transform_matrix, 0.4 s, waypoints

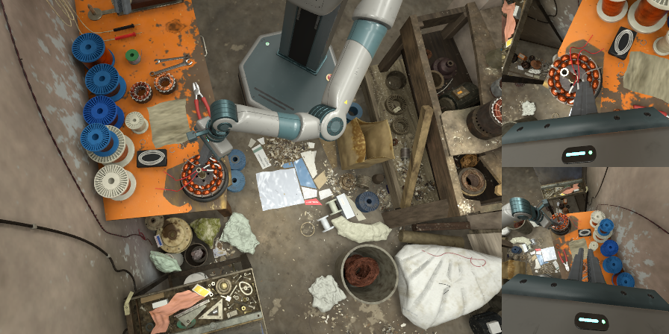R 571 -287 1190, 51 20 -83, 34 -94 -2, 10. L 747 7 827, 39 -15 -91, -37 -93 0, 0. Camera 892 283 1897, -19 -12 -97, -52 85 0
right matrix: 0.786 0.342 0.515 0.571 0.276 -0.939 0.203 -0.287 0.553 -0.017 -0.833 1.190; gripper: 0.010
left matrix: 0.843 -0.368 0.392 0.747 -0.334 -0.930 -0.153 0.007 0.421 -0.002 -0.907 0.827; gripper: 0.000

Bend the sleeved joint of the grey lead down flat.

right matrix: 0.786 0.342 0.515 0.570 0.276 -0.939 0.203 -0.287 0.553 -0.017 -0.833 1.191
left matrix: 0.843 -0.371 0.389 0.760 -0.336 -0.929 -0.157 0.001 0.419 0.001 -0.908 0.827
